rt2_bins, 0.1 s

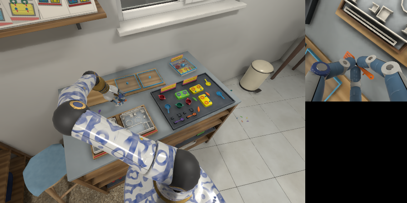R 577 47 84, -2 -44 -90, -3 90 -44, 5, tips 0 -10 146, 10 5 146, -10 5 146. Base. Camera 7 118 782, 55 -27 -79, -44 -90 0

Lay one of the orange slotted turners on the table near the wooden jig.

0 135 139 120 128 128 128 253 128 128 128 128 128 128 128 128 128 128 128 128
